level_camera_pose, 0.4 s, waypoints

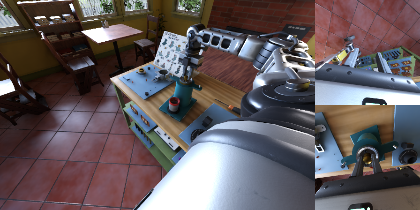R 163 354 549, 0 100 0, 70 0 -71, 24. L -392 338 -2, 0 100 -1, -21 1 98, 52. Base. Head -42 47. Camera 1342, 0 73 68, 100 0 0
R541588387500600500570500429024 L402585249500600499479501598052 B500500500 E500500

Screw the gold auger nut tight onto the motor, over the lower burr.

R540588387500600500488500401013 L402585250500600500479501598051
